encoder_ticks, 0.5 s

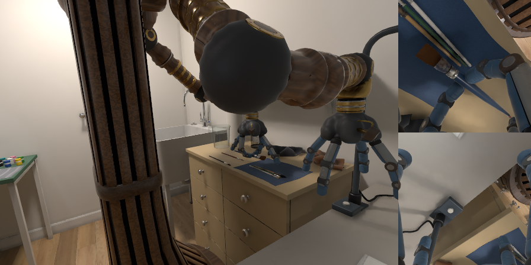R joints -64 -56 70 124 51 -95 -77, 369 -525 247, 0 0 -100, 0 100 0, 195, tips 0 -110 179, 109 0 179, 0 109 179, -110 0 179. L joints 17 52 -103 106 51 -90 95, 428 -113 196, -1 1 -100, -100 -2 1, 10, tips 0 15 163, 139 0 163, 0 -15 162, -140 0 163. Torso joints 462. Base. Camera -218 -781 494, 48 86 -18, 86 -50 -7
1320,1414,2843,3462,2629,970,1170,195,0,-110,179,109,0,179,0,109,179,-110,0,179,2236,2643,876,3257,2625,1021,3130,10,0,15,163,139,0,163,0,-15,162,-140,0,163,462,0,0,2048

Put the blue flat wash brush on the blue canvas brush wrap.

1321,1414,2844,3463,2630,969,1170,195,0,-110,179,109,0,179,0,109,179,-110,0,179,2115,2644,945,3149,2638,1040,3124,0,0,12,161,139,0,163,0,-11,160,-140,0,163,461,0,0,2048
